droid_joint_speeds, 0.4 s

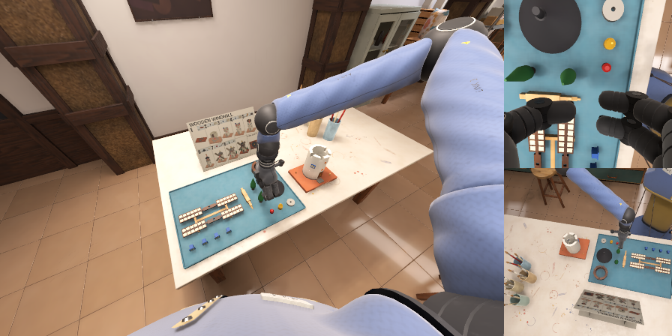R joints 104 28 -116 127 -68 -1 -19, 570 -84 159, 0 -1 -100, -91 -41 0, 22, tips 0 -24 158, 15 20 160, -15 20 160. Torso joints 729. Base. Head -3 47. Camera 136 -9 784, 68 -3 -74, -5 -100 0

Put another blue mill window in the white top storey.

[-0.16, -0.34, 0.03, 0.02, 0.01, -0.16, 0.36, 0.86, 0.000, 0.002, 0.003, 0.000, 0.003, 0.003, 0.000, 0.006, 0.003, 0.001, 0.000, 0.000, 0.000, 0.00, 0.00]
